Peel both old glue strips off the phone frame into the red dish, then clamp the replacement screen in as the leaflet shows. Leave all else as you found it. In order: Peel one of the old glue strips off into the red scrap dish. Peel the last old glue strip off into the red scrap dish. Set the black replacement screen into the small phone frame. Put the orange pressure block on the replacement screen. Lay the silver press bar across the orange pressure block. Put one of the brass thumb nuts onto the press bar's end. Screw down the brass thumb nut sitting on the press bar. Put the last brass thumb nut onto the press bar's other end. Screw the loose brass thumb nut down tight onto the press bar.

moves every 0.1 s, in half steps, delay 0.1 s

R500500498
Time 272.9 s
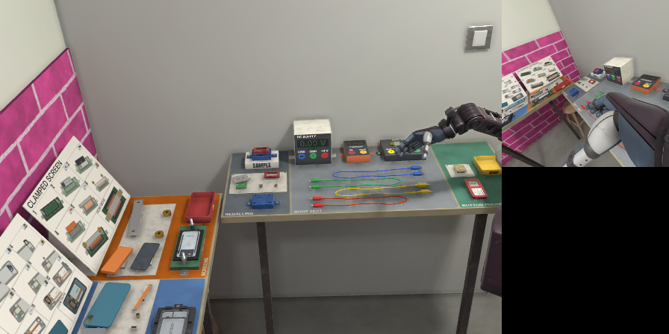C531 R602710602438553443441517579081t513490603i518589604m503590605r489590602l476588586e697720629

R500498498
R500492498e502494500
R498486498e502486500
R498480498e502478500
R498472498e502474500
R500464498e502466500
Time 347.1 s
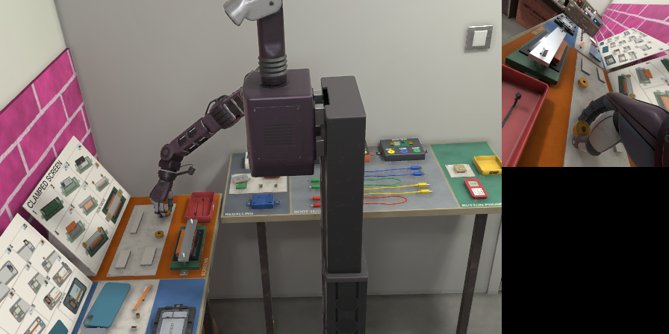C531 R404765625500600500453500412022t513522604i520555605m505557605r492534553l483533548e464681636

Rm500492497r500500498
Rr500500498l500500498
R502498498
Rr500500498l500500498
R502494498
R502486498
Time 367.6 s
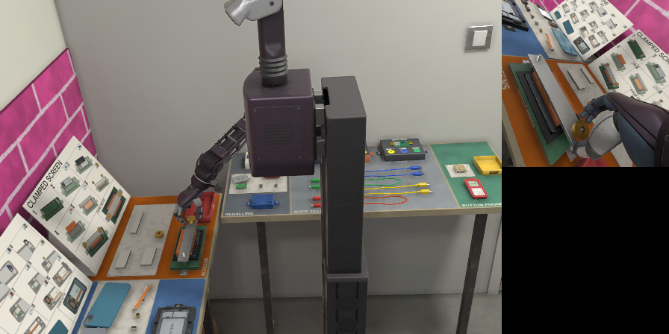C531 R429755600500600500406500465038t512514605i520564605m505564606r491534551l482533546e497682646

R490478497r500500502l500500501
R480464495500496500500l500500501
R468464492500488500500r500500502l500500501
R459478490500478500500
R459492490500468500500l500501501
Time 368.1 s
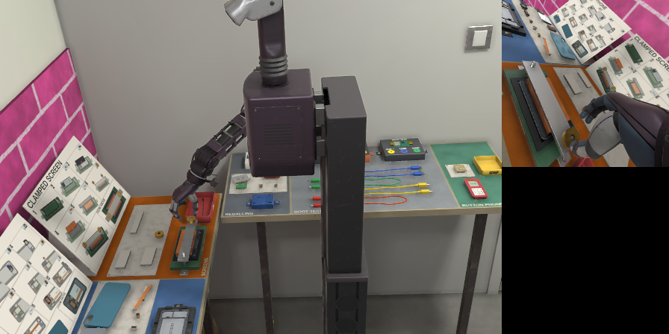C531 R425750599500600500407500462038t512514605i520564605m505564606r492534554l482532549e494679647

R466502492500464500500
R468504494500462500500
R470506492500460500500
R468506492500460500500
R468506494500460500500
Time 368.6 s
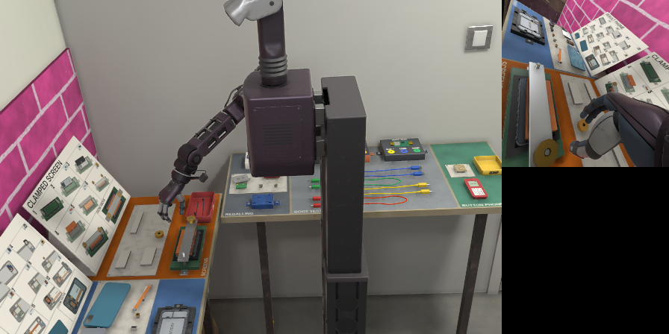C531 R416750598500600500424500435038t512514605i520564605m505564606r492534555l482533550e481676647

R468508494500462500500
R468512492500464500500
R463522490500470500500
R463530490500476500500
R469536490500486502500
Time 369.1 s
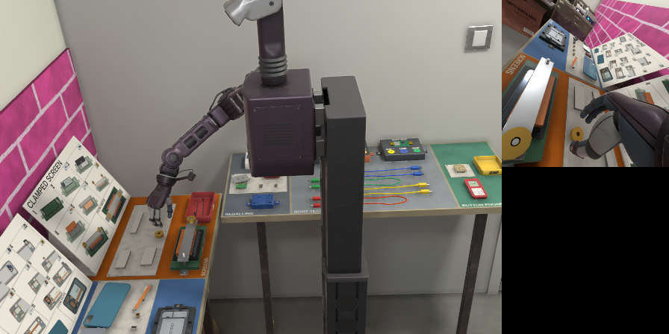C531 R407753597500600500447500415038t512514605i520564605m505564606r492534555l482533550e469677642

R478534493
R490524497502498500500
R498512498
R502504498
hold
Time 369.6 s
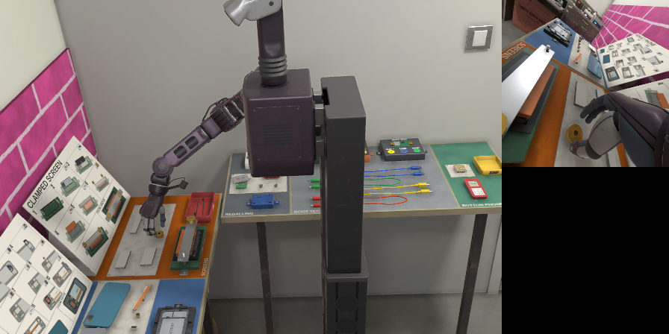C531 R402760595500600500453501411038t512514605i520564605m505564606r492534555l482533550e464683635

hold
hold
hold
R500506500
R500512500498502502500
R500516498
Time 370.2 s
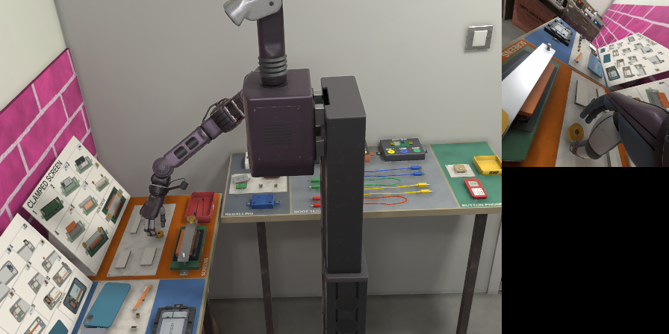C531 R402761596500600500453501412038t512514605i520564605m505564606r492534555l482533550e464683634

R500518498
R502514498
R502510498
R502504498
hold
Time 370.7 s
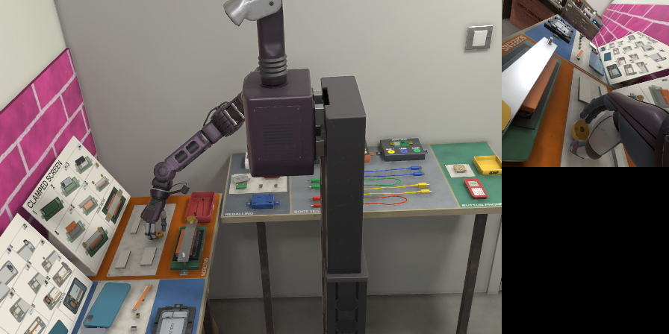C531 R402765596499600500453499412038t512514605i520564605m505564606r492534555l482533550e464686632

hold
Rt500505500i500495500m500494500
R500500498
Rt500505500i500495500m500494500
Rt500505500i500495500m500494500
Rt500505500i500495500m500494500
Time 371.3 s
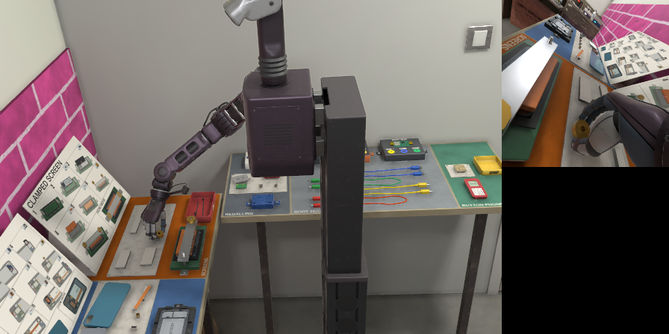C531 R402765596499600500453499412027t512519605i520559605m505558606r492534555l482533550e464686632

Rt500500499i500495500m500499499
Rt500504499i500499500m500497499
Rt501511498i499498499m500495498r500500499l501500499
Rt502516496i499496498m500493497r500500497l501500498
Ri499494498
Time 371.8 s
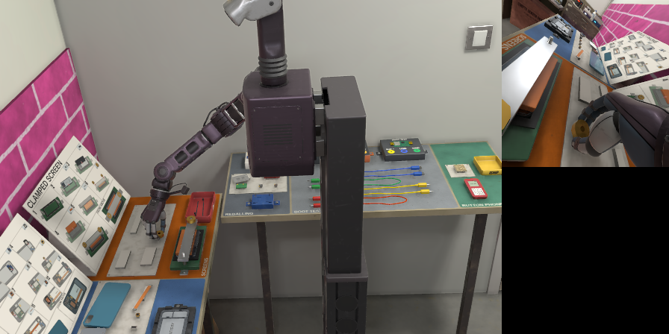C531 R402765596499600500453499412023t513521605i520556605m505555606r492534555l482533549e464686632

Rm500492497l501500498
Rt501514497i499493499r500500498l500500498
Rr500500498
Ri499493498r500500498l500500498
Rt501515496i499493498r500500498
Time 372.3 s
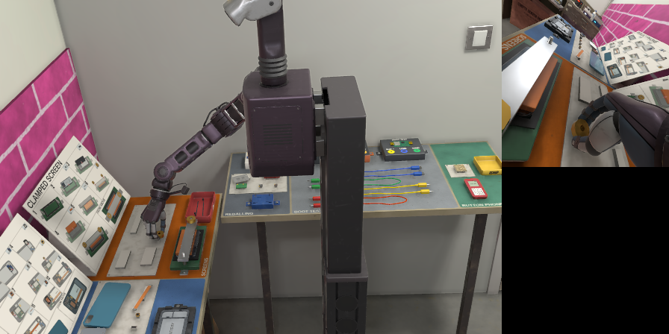C531 R402765596499600500453499412022t513521605i520556605m506555605r492534551l482533546e464686632

Rr500500498l500501498
R502490498t501516495r500501498
R502480498500496500500
R506464494500490500500e495476518
R511452485500482500500r500501499l500501499
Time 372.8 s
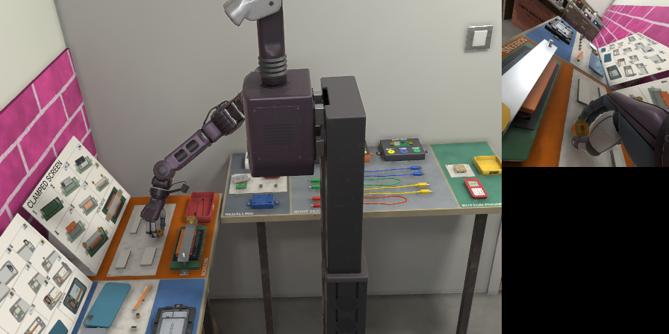C531 R402763595499600500454499411022t513521604i520556605m506555605r492535548l482534544e464685633

R519444473500474500500
R526444463502468500500
R534452450500466500500
R539464444500464500500
R541478438500464498500
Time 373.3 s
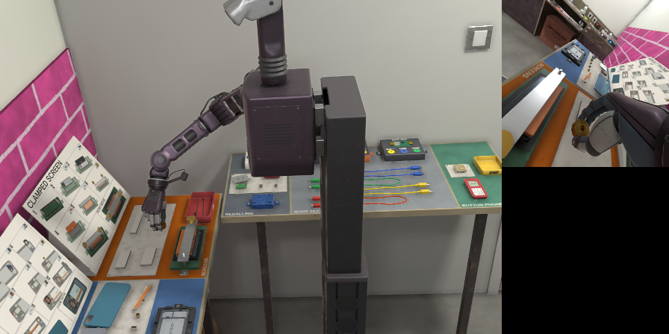C531 R408750587499600500478500403022t513521604i520556605m506555605r492535548l482535543e463678638

R541490438500464498500
R541496436500464500500
R541498438500464500500
R543500436500462500500
R543500438500464500500
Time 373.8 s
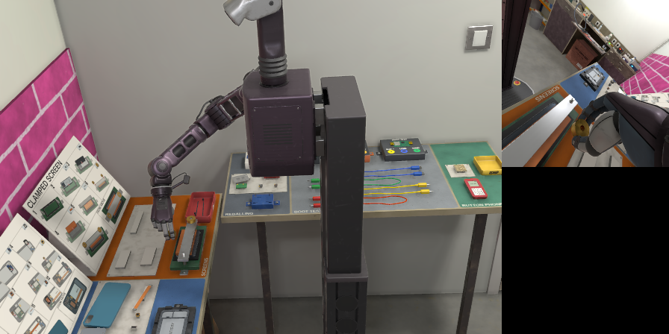C531 R418748572500600500510500400022t513521604i520556605m506555605r492535548l482535543e460680634

R541502440500466500500
R535504446500468500500
R528506459500476500500e481508475
R519508473500484500500
R509510488
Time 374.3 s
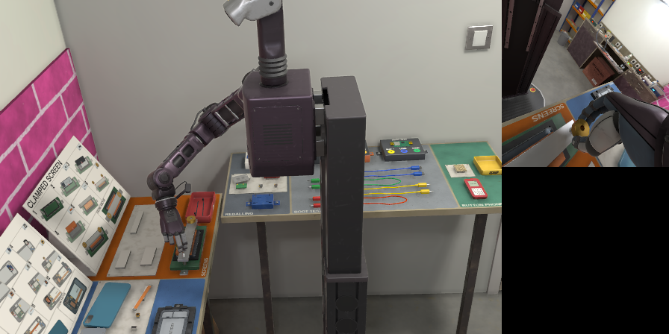C531 R426750559499600500535500406022t513521604i520556605m506555605r492535548l482535543e455683627

R504510496
R502506498
hold
hold
hold
Rt500515496i499492498r499501499
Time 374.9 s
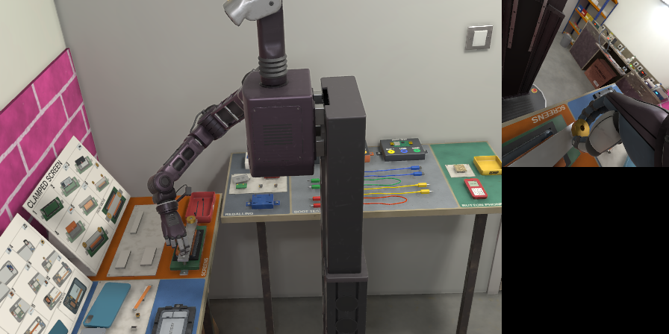C531 R427751558499600500537500407022t513521604i520556605m506555605r492535548l482535543e455684626

hold
hold
hold
R500500500
R500504500
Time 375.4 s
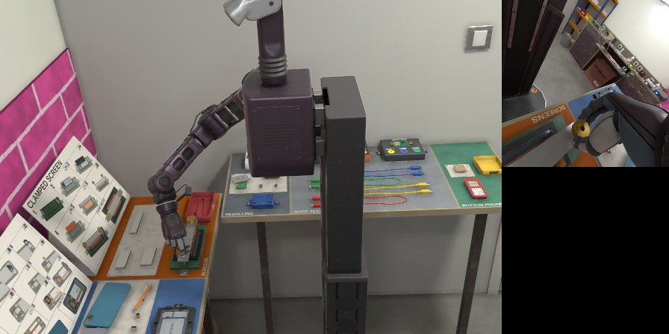C531 R427751558499600500537500407022t512521604i521556605m506555605r491536547l482535543e455684626

R500506498
R500506498
R502504498
R502502498
hold
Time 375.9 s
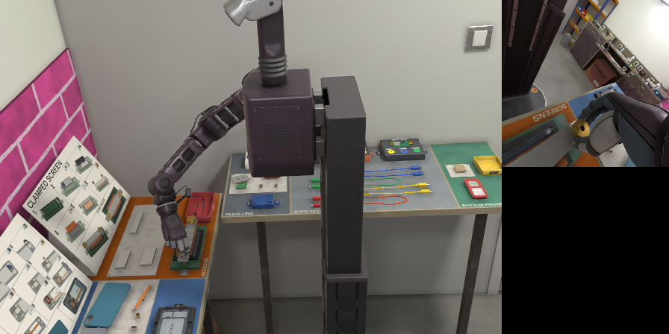C531 R427753558499600500537500407022t512521604i521556605m506555605r491536547l482535543e455685625

Rt502515496
hold
hold
R500502498
R500506498
R502508498
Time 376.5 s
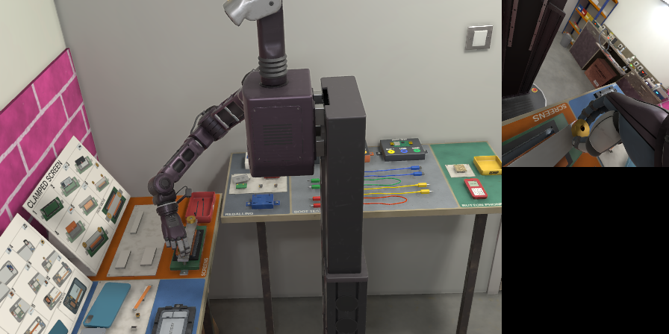C531 R426753558499600500537500407022t512521604i521556605m506555605r491536547l482535543e455685625

R502506498t502512497i499494498m499494498
Rt500504499i500498499m500498499
Rt500499500i500501500m500501500
Rt500497500i500503500m500503500
Rt500495500i500505500m500505500
Rt500495500i499505500m500507500r500498502l500499503
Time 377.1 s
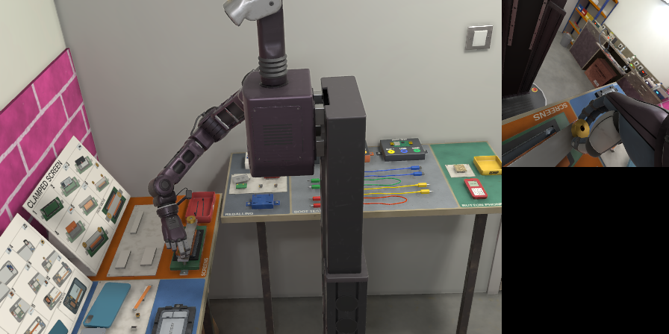C531 R426754558499600500537500407026t512519604i521558605m506557606r491536547l482535543e455685625

Rt500498500m500504500r501497503
Rr500500504l501498504
Rr500500503l500500502
Rr500500502l500500501
Rr500500502l500500501
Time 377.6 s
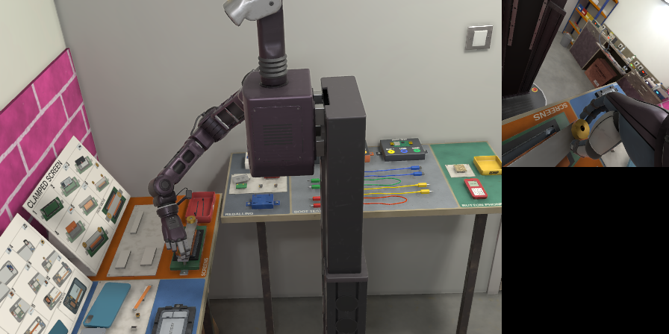C531 R426754558499600500537500407034t512516604i520562605m506562606r491534551l481534547e455685625

Rr500500502
Rl501500501
Rr500500502l501500501
R504500496
R507498490l500500501
R515498487r500500501
R526498491t500501500
R531500488t501503500l500499501
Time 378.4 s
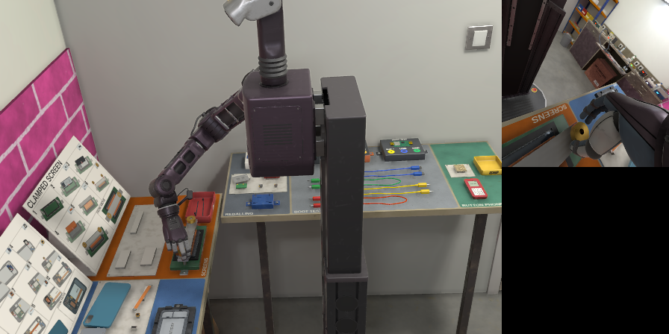C531 R428754557499600500537500407036t512514605i520562605m506562606r492534555l482533549e455686624

R529500479
R518498469t501506500
R504498464t499507499
R488500467t497507499
R473500473
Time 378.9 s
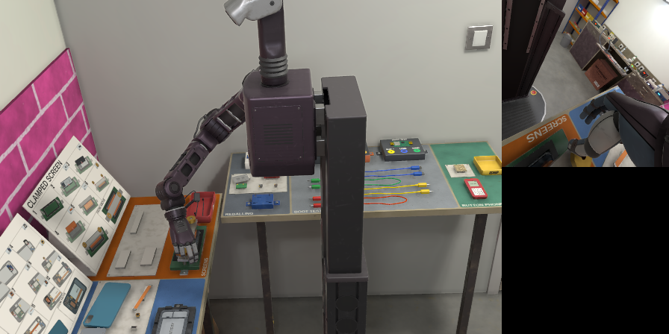C531 R433754552500600500537500407034t517516605i520562605m506562606r492534555l482533550e456687623

R465500488t495501500
R464500504t495498500
R473500517t496495501
R483502529t498493501
R500502532t500493501
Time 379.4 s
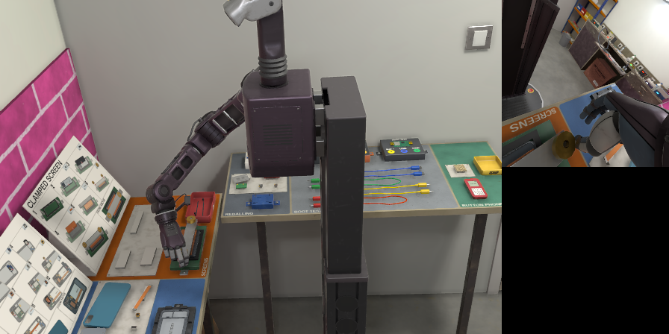C531 R426754550499600500537500407027t510523604i520562605m506562606r492534555l482533550e453687620

R513500529t502493501
R527500519t504495500
R534500506t505498500
R534500492t505501500
R527500479t504504500e500500500
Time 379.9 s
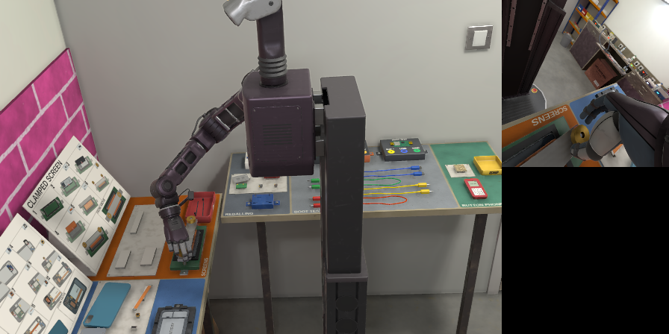C531 R429755556499600500537500407039t510511604i520562605m506562606r492534555l482533550e456686625

R516500469t502505500
R502500464t500506500
R488498467t498507500
R475498475t495506499
R465500490t494502499
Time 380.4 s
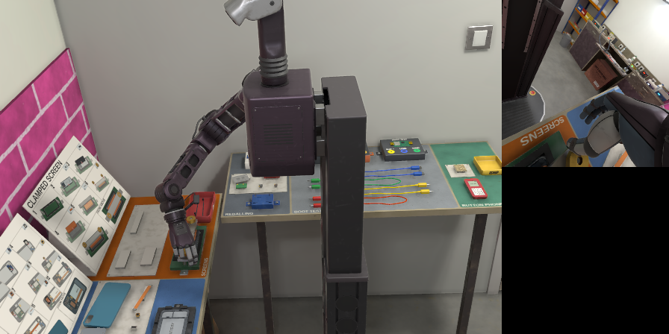C531 R432755550500600500537500407033t518517605i520562605m506562606r492534555l482533550e455687622

R464502504t493499500
R471502517t495495501
R481502529t497493501
R496500534t499492501
R512500533t501492501
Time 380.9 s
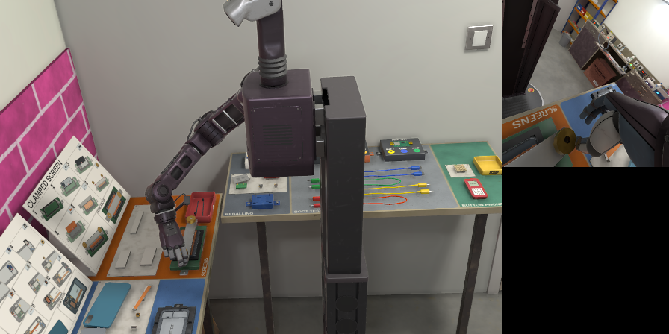C531 R425755551499600500537500407029t509522604i520562605m506562606r492534555l482533550e452687620

R525500523t503495501
R534502508t505498500
R534500492t505500500
R529500479t505503500
R516500469t503505500
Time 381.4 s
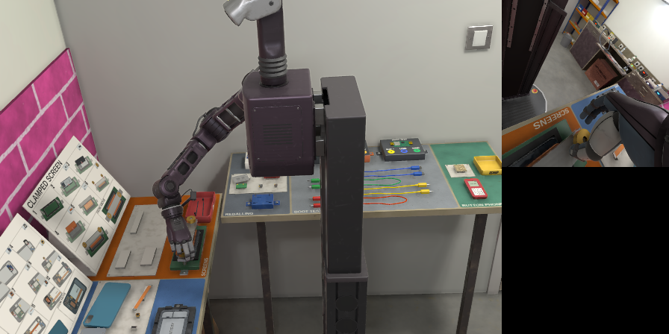C531 R431755556499600500537500407040t511510605i520562605m506562606r492534555l482533550e456686625

R502500466t501507500
R488500469t499507500
R475500475t496506499
R465500488t493503499
R462500504t493499500
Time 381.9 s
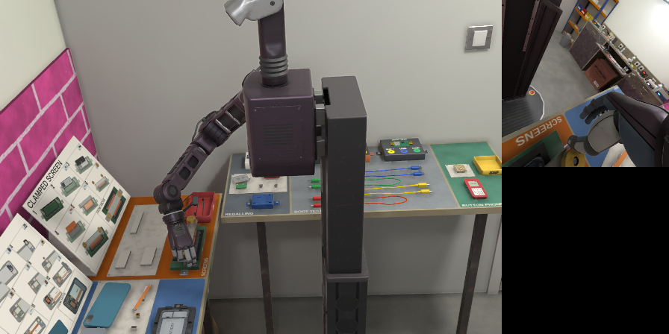C531 R431755549500600500537500407030t518520604i520562605m506562606r492534555l482533550e454688621

R469500518t494495501
R480502531t496493501
R496502536t498492501
R512502533t501493501
R525500523t503495501
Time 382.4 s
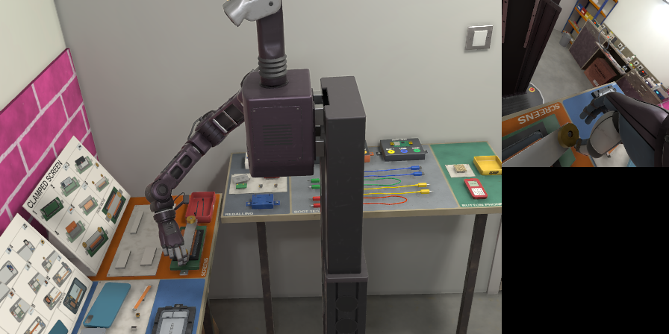C531 R425755553499600500537500407032t508519604i520562605m506562606r492534555l482533550e453687621

R532500508t505498500
R534500492t505501500
R529500479t505503500
R518500469t503505500e494502490
R502500464t501507500
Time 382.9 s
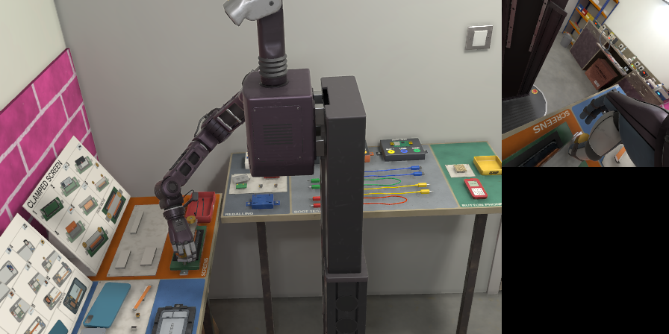C531 R432755555499600500537500407040t513510605i520562605m506562606r492534555l482533550e457687625

R486498467t499507499
R475500475t496506499
R465500490t494502500
R462502506t494499500
R469502520t494495501
